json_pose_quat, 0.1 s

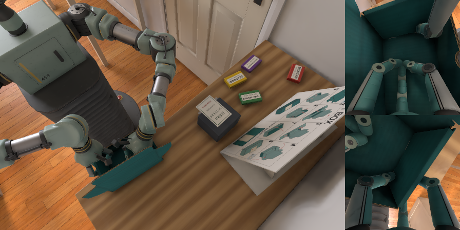R 514 -84 25, 17 -14 -97, -15 -98 11, 23, tips 0 -26 145, 13 10 143, -13 10 143. L 578 14 15, 3 -62 -78, -98 -17 9, 0, tips 0 10 145, 9 -3 146, -2 -2 142. Base. Camera 854 57 804, -37 23 -90, 65 76 -7
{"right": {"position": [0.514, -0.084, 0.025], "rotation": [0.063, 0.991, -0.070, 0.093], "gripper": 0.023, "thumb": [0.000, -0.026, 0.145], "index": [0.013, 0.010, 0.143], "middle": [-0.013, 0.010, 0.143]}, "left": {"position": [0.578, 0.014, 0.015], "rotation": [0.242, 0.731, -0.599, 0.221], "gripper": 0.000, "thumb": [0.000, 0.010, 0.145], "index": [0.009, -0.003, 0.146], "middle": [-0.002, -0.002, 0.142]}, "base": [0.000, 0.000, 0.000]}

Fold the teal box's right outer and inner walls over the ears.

{"right": {"position": [0.515, -0.085, 0.021], "rotation": [0.063, 0.991, -0.070, 0.092], "gripper": 0.007, "thumb": [0.000, -0.009, 0.138], "index": [0.002, -0.003, 0.135], "middle": [-0.002, -0.002, 0.135]}, "left": {"position": [0.579, 0.017, -0.002], "rotation": [0.240, 0.735, -0.598, 0.214], "thumb": [0.000, 0.004, 0.143], "index": [0.002, -0.001, 0.142], "middle": [-0.002, -0.001, 0.142]}}
